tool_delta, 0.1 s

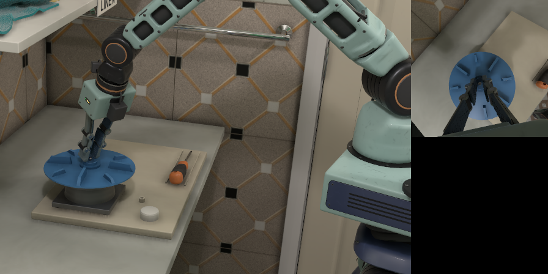R -210 615 1373, -26 93 27, 72 0 69, 17. Base. Camera 752, 3 38 92, 100 -7 0

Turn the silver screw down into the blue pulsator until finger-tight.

R501500501519499455500 B500500500
